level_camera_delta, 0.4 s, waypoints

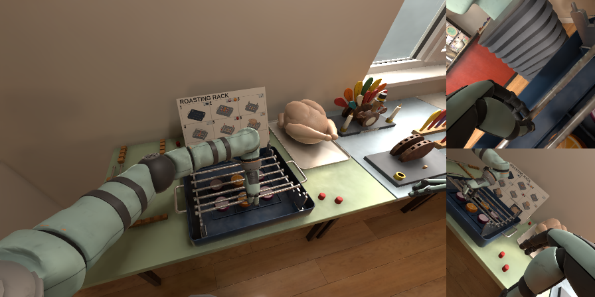R 458 377 188, -20 98 1, -41 -9 91, 80, tips 12 -7 104, 17 85 105, 3 85 106. L 74 543 323, 0 100 0, -21 0 98, 5, tips 13 -30 105, 18 -48 104, 4 -47 102. Base. Head 16 37. Camera 629, -2 68 73, 100 3 0

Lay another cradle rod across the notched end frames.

R500500500500500500501t500500500m500500500 L500517500500500500495t500487496i500505497m499505497 B500500500
